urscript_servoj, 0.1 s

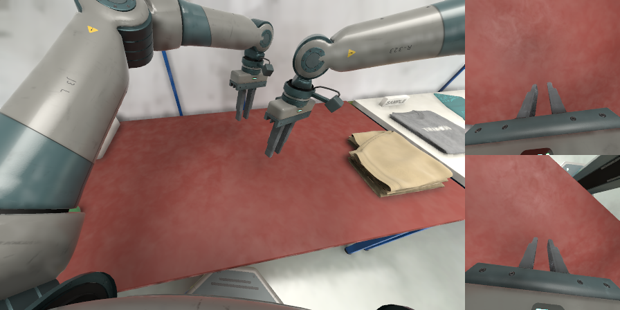R joints 123 31 -113 117 -61 68 36, 489 -93 169, -7 12 -99, -62 77 14, 26. L joints 114 4 -116 66 121 -87 -87, 674 13 170, -7 12 -99, -63 77 14, 26. Torso joints 596. Base. Head 5 47. Camera 136 6 521, 68 6 -73, 8 -100 0
servoj([2.1500, 0.5426, -1.9793, 2.0447, -1.0637, 1.1875, 0.6309]) # right
rq_move(202) # right
servoj([1.9934, 0.0617, -2.0264, 1.1583, 2.1178, -1.5241, -1.5123]) # left
rq_move(203) # left
set_torso([0.596])
set_base([0.000, 0.000, 0.0000])
set_head([0.0847, 0.8189])

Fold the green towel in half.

servoj([2.1505, 0.5434, -1.9793, 2.0457, -1.0641, 1.1871, 0.6313]) # right
set_base([-0.022, 0.063, 0.0293])
